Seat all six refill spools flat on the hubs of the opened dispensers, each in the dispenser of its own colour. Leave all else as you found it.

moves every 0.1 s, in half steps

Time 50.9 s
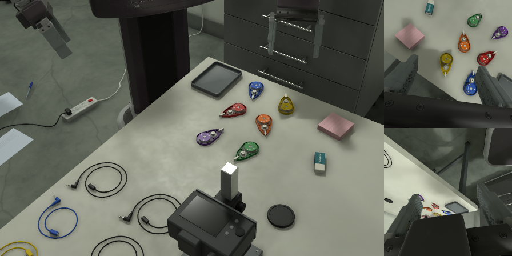C544 R418656484543590489473525593094e412555535 L551665481487574434402500519094e538565554

hold
hold
hold
hold
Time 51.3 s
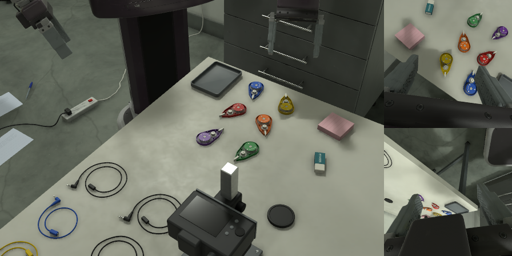C544 R418656484543590489473525593094e412555535 L551665481487574434402500519094e538566553

hold
hold
hold
hold
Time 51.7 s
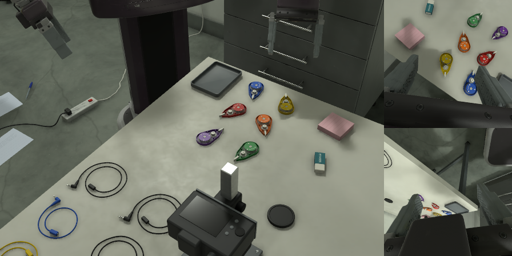C544 R418656484543590489473525593094e412555535 L551665481487574434402500519094e538566553

done
